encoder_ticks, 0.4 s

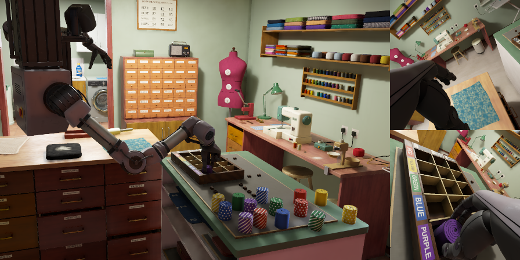R joints 37 19 83 39 -89 -31, 626 -348 976, 0 0 -100, 83 55 0, 44, tips 15 17 124, 23 77 125, 5 75 125, -11 40 63, -27 38 56. L joints 18 138 119 125 -51 25, 416 414 1378, 0 0 -100, -100 0 0, 96, tips 15 12 123, 26 -105 124, 5 -106 125, -16 -106 122, -40 -102 103. Torso joints 803. Base. Camera -345 -1608 1545, 56 79 -24, 82 -57 3
2464,2268,2991,2490,1039,1695,44,15,17,124,23,77,125,5,75,125,-11,40,63,-27,38,56,2250,3615,3400,3475,1465,2328,96,15,12,123,26,-105,124,5,-106,125,-16,-106,122,-40,-102,103,803,0,0,2048

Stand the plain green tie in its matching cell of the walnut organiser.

2464,2269,2991,2490,1039,1695,58,15,10,124,24,84,125,5,83,125,-11,40,66,-27,38,59,2250,3615,3400,3476,1465,2328,96,15,12,123,26,-105,124,5,-106,125,-16,-106,122,-40,-102,103,803,0,0,2048
